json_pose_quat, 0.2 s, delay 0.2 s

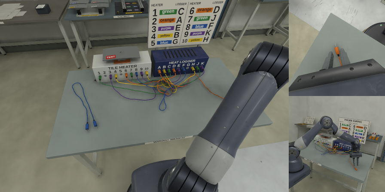R 390 -454 55, -23 -27 -93, -76 65 0, 25. Base. Head -9 50. Camera 17 159 648, 63 -11 -77, -15 -99 1
{"arm": {"position": [0.390, -0.454, 0.055], "rotation": [0.165, 0.412, -0.893, 0.076], "gripper": 0.025}, "base": [0.000, 0.000, 0.000], "head": [-0.151, 0.879]}

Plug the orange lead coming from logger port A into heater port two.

{"arm": {"position": [0.390, -0.458, 0.021], "rotation": [0.160, 0.417, -0.892, 0.068]}}
